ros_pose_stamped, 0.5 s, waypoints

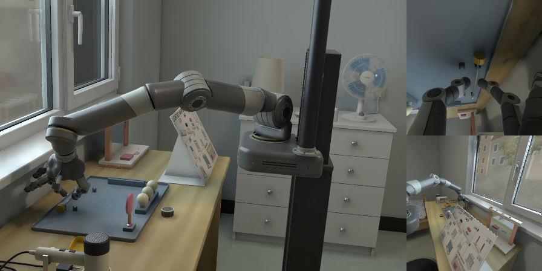R 694 314 60, 15 -47 -87, 99 4 15, 15, tips 0 -20 176, 30 124 157, 0 18 178, -30 124 157. Base. Camera 86 1724 653, 12 -96 -25, -99 -14 5
pose: {position: {x: 0.6942, y: 0.3140, z: 0.0597}, orientation: {x: 0.684, y: 0.684, z: -0.117, w: 0.224}}
gripper: {position: 0.0146}
thumb: {thumb_x: 0.0000, thumb_y: -0.0203, thumb_z: 0.1759}
index: {index_x: 0.0303, index_y: 0.1245, index_z: 0.1572}
middle: {middle_x: 0.0000, middle_y: 0.0177, middle_z: 0.1778}
ring: {ring_x: -0.0303, ring_y: 0.1244, ring_z: 0.1567}
base: {forward: 0.0000, left: 0.0000, turn_left: 0.000}

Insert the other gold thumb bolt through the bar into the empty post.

pose: {position: {x: 0.7047, y: 0.3143, z: 0.0339}, orientation: {x: 0.686, y: 0.682, z: -0.118, w: 0.224}}
gripper: {position: 0.0139}
thumb: {thumb_x: 0.0000, thumb_y: -0.0199, thumb_z: 0.1759}
index: {index_x: 0.0303, index_y: 0.1241, index_z: 0.1577}
middle: {middle_x: 0.0000, middle_y: 0.0180, middle_z: 0.1778}
ring: {ring_x: -0.0303, ring_y: 0.1246, ring_z: 0.1571}
